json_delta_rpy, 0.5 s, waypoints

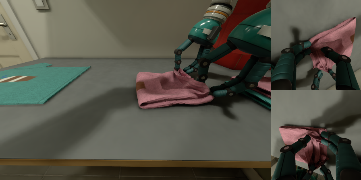R 528 -183 54, 1 32 -95, 4 -95 -32, 28, tips 0 -23 145, 12 22 146, -12 22 147. L 389 -188 51, 13 31 -94, 31 89 34, 25, tips 0 22 145, 12 -20 146, -12 -21 146. Base. Head 0 31. Camera 189 0 160, 85 0 -52, 0 -100 0

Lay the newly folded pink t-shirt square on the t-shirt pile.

{"right": {"position": {"x": -0.1, "y": -7.6, "z": -1.1}, "rotation": {"roll": -3.0, "pitch": 0.2, "yaw": 0.0}, "thumb": {"thumb_x": 0.0, "thumb_y": -0.1, "thumb_z": 0.0}, "index": {"index_x": 0.0, "index_y": -0.1, "index_z": 0.1}, "middle": {"middle_x": 0.0, "middle_y": 0.8, "middle_z": 0.0}}, "left": {"position": {"x": -0.3, "y": -7.5, "z": -1.2}, "rotation": {"roll": -2.8, "pitch": 0.0, "yaw": -0.5}, "grip": 0.22, "thumb": {"thumb_x": 0.0, "thumb_y": 1.4, "thumb_z": 0.5}, "index": {"index_x": 0.0, "index_y": -1.3, "index_z": 0.3}, "middle": {"middle_x": 0.0, "middle_y": -1.5, "middle_z": 0.3}}, "base": {"forward": -0.1, "left": 0.2, "turn_left": 0.0}, "head": {"pan": -0.1, "tilt": -0.1}}
